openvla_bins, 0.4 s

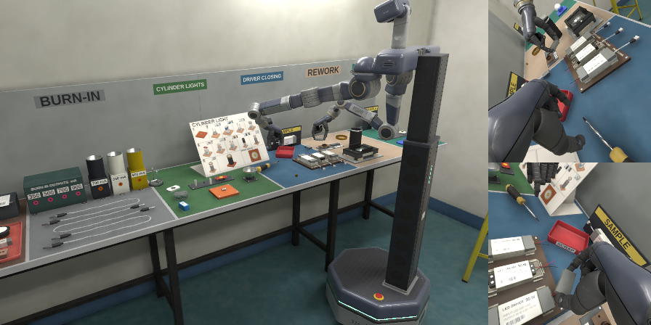R 439 -144 2086, -4 99 13, -96 -8 26, 25, tips 16 19 124, 15 72 125, 7 45 62, -10 43 56, -22 42 51. L 173 -97 1966, 5 93 37, -87 22 -43, 37, tips 15 -11 124, 15 -83 125, 7 -44 74, -10 -40 66, -21 -39 60. Base. Camera 733, -3 -93 -36

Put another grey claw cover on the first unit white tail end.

126 156 63 126 33 92 25 128 128 128 128 128 128 128 128 128 128 128 128 128 128 128 128 128 128 128 128 128 98 128 128 128 128 128 128 128 128 128 128 128 128 128 128 128 128 128 128
